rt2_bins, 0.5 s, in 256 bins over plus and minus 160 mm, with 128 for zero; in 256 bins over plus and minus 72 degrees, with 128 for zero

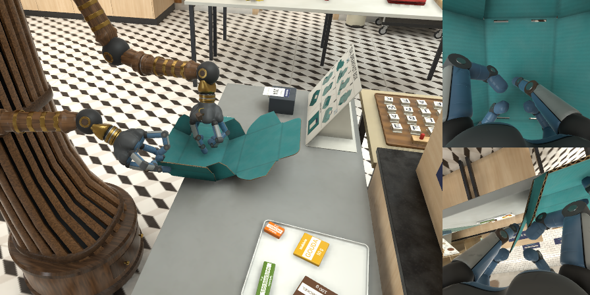R 593 -167 91, 88 -4 -47, 43 45 78, 17, tips 0 -3 180, 35 1 133, 0 34 132, -35 0 132. L 665 40 21, 4 -37 -93, -70 -67 24, 16, tips 0 0 179, 34 0 132, 0 -35 132, -34 0 132. Base. Camera 967 -992 841, -18 78 -60, 97 23 0

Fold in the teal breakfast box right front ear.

0 89 112 164 135 133 125 237 128 128 128 128 128 128 128 128 128 128 128 128 128 128 128 128 128 128 235 128 128 128 128 128 128 128 128 128 128 128 128 128 128 128
